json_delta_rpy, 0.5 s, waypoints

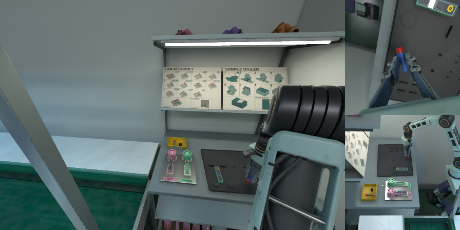R 406 -286 69, 1 0 -100, 92 40 1, 17. Camera 12 132 605, 91 -3 -42, -3 -100 0

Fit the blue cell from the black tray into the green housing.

{"arm": {"position": {"x": 30.7, "y": 90.0, "z": 33.7}, "rotation": {"roll": 0.1, "pitch": 0.3, "yaw": -34.9}, "grip": 0.05}}
